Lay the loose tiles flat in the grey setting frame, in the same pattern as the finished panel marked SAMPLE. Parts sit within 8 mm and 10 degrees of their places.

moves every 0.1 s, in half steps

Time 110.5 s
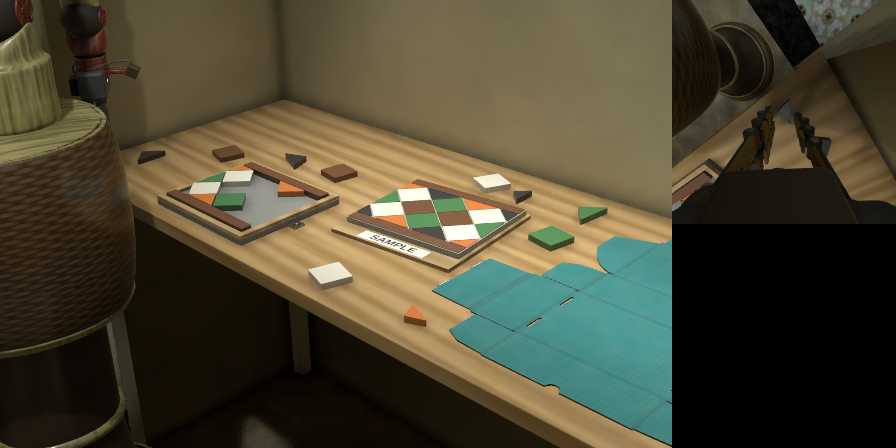C527 R369675687501600500485500599032e365504660

R497514497501498502500
R500504498502498500500
hold
hold
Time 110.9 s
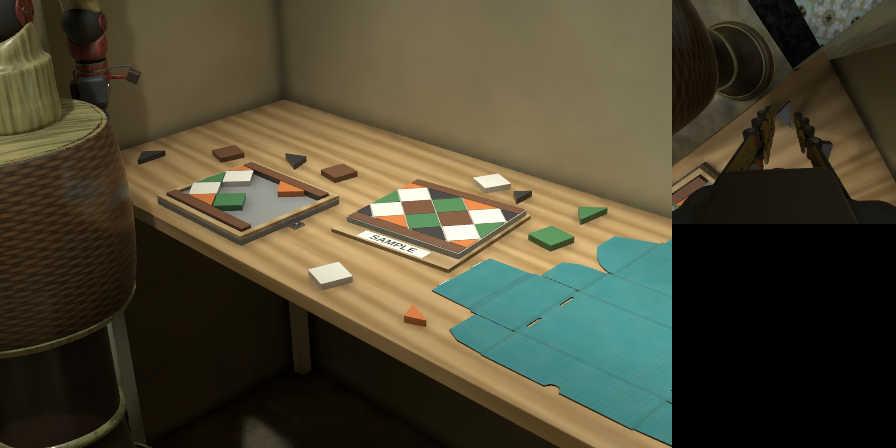C527 R369677687500600500484500599032e365506661

hold
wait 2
R498498500
hold
hold
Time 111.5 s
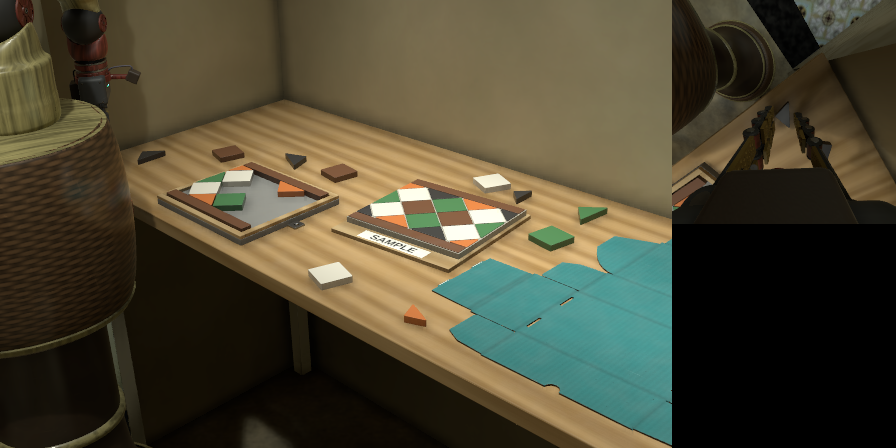C527 R369677687500600500484500599032e365506662

hold
hold
hold
R500496498
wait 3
R499506496
R499512496
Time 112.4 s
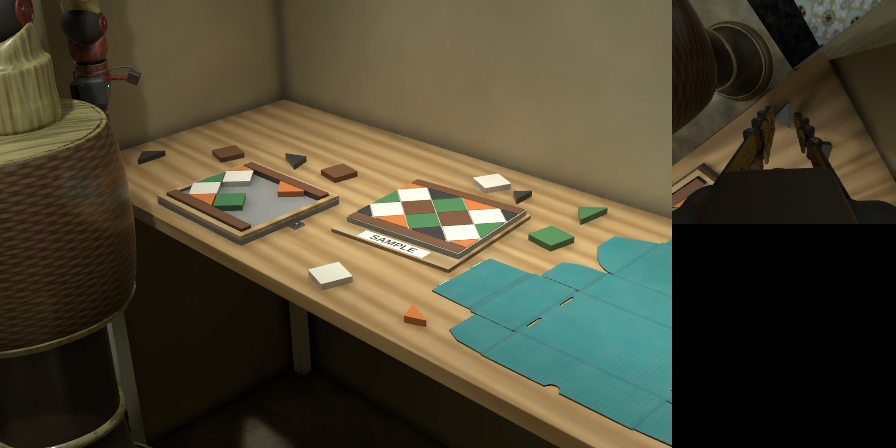C527 R369677687500600500484500599032e365506662

R501514496
R501510496500500500482
R499506496
hold
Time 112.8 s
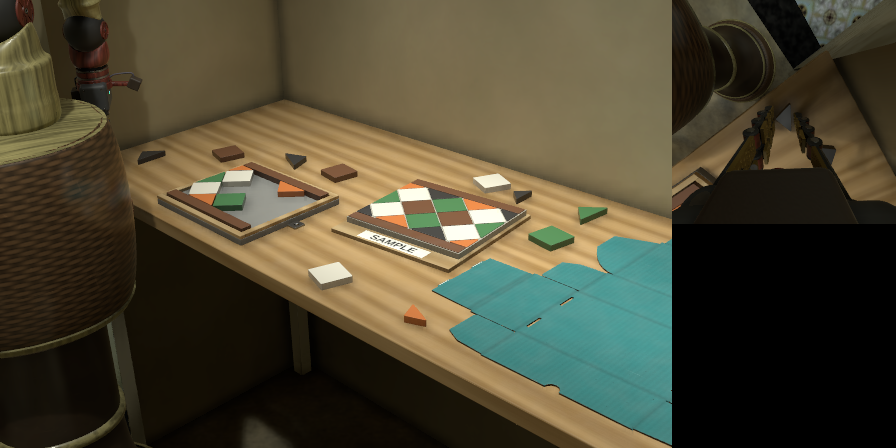C527 R369681687500600500484500599032e366509664

hold
hold
R500498500
hold
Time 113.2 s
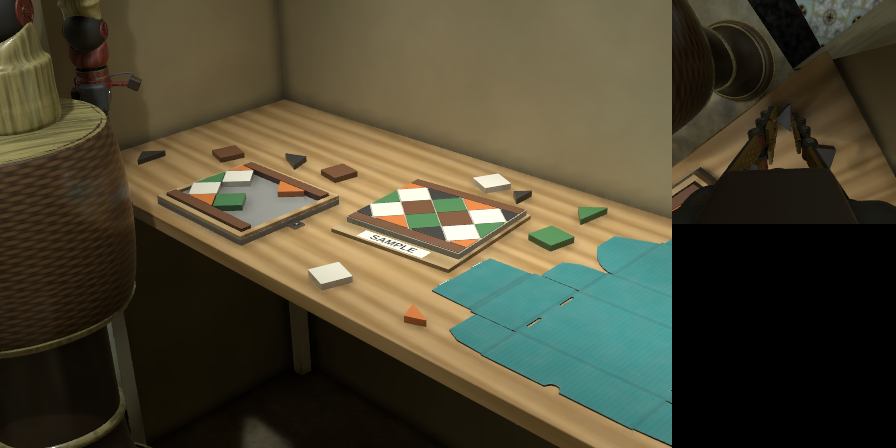C527 R369681687500600500484500599022e366509664

hold
hold
R500490498
R501482496500500500490
R504468493
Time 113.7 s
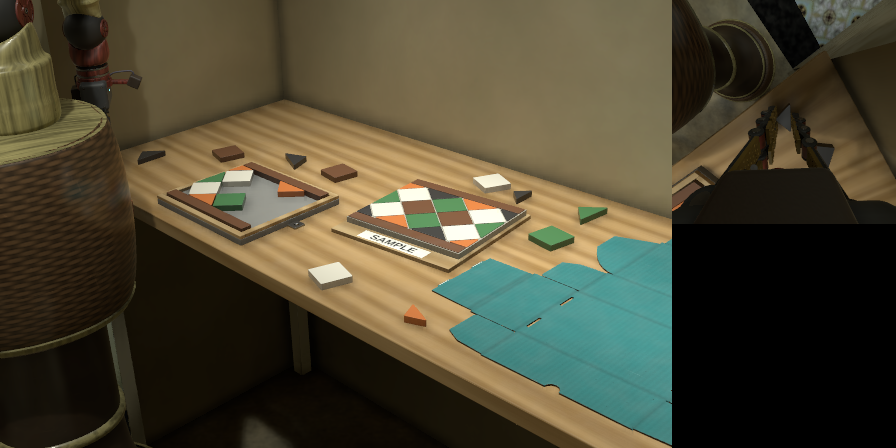C527 R370679687500600500484500599021e366507663

R509458488500502500500
R524452477500508500500
R540454464500518500500
R552464455500536500500
